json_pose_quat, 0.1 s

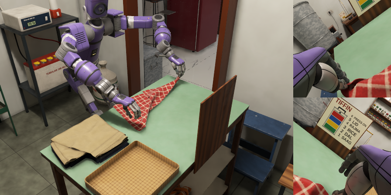R 746 -329 888, 43 7 -90, 89 15 43, 41, tips 15 19 124, 21 75 126, 4 75 125, -12 75 121. L 654 207 873, 27 0 -96, -96 0 -27, 0, tips 14 -44 124, 22 -51 126, 6 -50 127, -12 -47 122. Base. Camera 1591 -1178 1766, -56 63 -54, 75 66 -2
{"right": {"position": [0.746, -0.329, 0.888], "rotation": [0.143, 0.629, 0.745, 0.169], "gripper": 0.041, "thumb": [0.015, 0.019, 0.124], "index": [0.021, 0.075, 0.126], "middle": [0.004, 0.075, 0.125], "ring": [-0.012, 0.075, 0.121]}, "left": {"position": [0.654, 0.207, 0.873], "rotation": [0.097, -0.699, 0.702, -0.094], "gripper": 0.000, "thumb": [0.014, -0.044, 0.124], "index": [0.022, -0.051, 0.126], "middle": [0.006, -0.050, 0.127], "ring": [-0.012, -0.047, 0.122]}, "base": [0.000, 0.000, 0.000]}

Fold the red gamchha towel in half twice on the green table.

{"right": {"position": [0.739, -0.328, 0.904], "rotation": [0.137, 0.631, 0.747, 0.159], "middle": [0.005, 0.075, 0.125]}, "left": {"thumb": [0.020, -0.078, 0.105], "index": [0.019, -0.030, 0.115], "middle": [0.005, -0.037, 0.119], "ring": [-0.012, -0.046, 0.122]}}
